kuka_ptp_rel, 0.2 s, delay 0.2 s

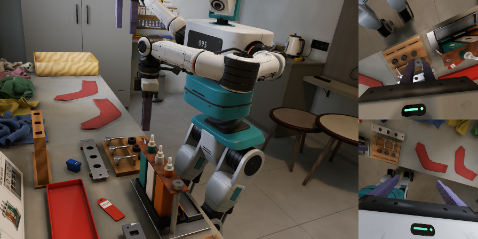R joints 147 57 -104 106 130 -113 53, 330 -283 1194, 0 0 -100, 0 -100 0, 128. L joints 95 30 -90 107 -86 91 55, 414 92 940, 0 0 -100, 38 93 0, 25. Torso joints 345. Base. Camera 845 884 1362, -53 -75 -40, -84 54 10

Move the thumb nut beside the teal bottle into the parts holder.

R: PTP_REL {A1 0.02, A2 -0.06, A3 0.01, A4 0.01, A5 0.04, A6 0.01, A7 0.06}
L: PTP_REL {A1 -1.63, A2 -2.52, A3 -0.46, A4 0.22, A5 -1.66, A6 -0.79, A7 -20.91}
L: GRIP(0.0)
